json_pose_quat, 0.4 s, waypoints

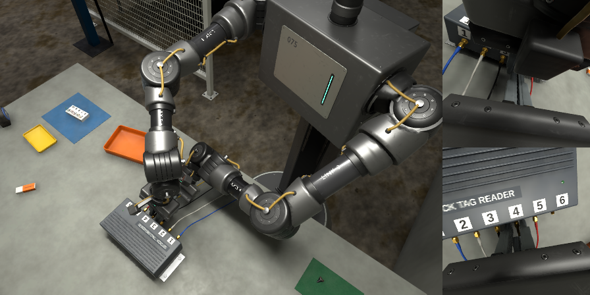R 611 -48 897, 24 -14 -96, 28 -94 20, 15. L 584 -57 898, 87 12 -48, 27 -93 26, 2. Base. Camera 668 384 1786, -34 -48 -81, -82 57 0
{"right": {"position": [0.611, -0.048, 0.897], "rotation": [0.087, 0.978, 0.153, 0.110], "gripper": 0.015}, "left": {"position": [0.584, -0.057, 0.898], "rotation": [0.042, 0.840, 0.186, 0.507], "gripper": 0.002}, "base": [0.000, 0.000, 0.000]}

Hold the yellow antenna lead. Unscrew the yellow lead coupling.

{"right": {"position": [0.613, -0.053, 0.896], "rotation": [-0.266, 0.956, 0.114, 0.054], "gripper": 0.023}, "left": {"position": [0.585, -0.057, 0.898], "rotation": [0.041, 0.840, 0.186, 0.508], "gripper": 0.000}}
